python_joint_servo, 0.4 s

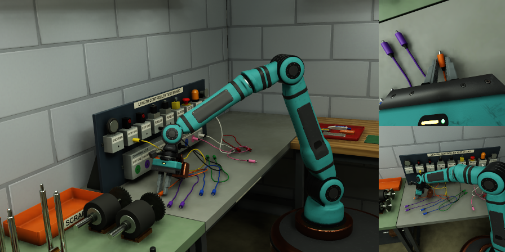R joints -57 15 104 24 46 121, 424 682 16, -8 41 -91, 98 19 0, 19. Camera -695 1761 668, 64 -72 -25, -75 -65 -5
arm.servo_j([-0.997, 0.259, 1.808, 0.420, 0.795, 2.119])
arm.gripper.move(0.019)

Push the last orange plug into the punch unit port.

arm.servo_j([-0.999, 0.245, 1.788, 0.396, 0.831, 2.118])
arm.gripper.move(0.000)
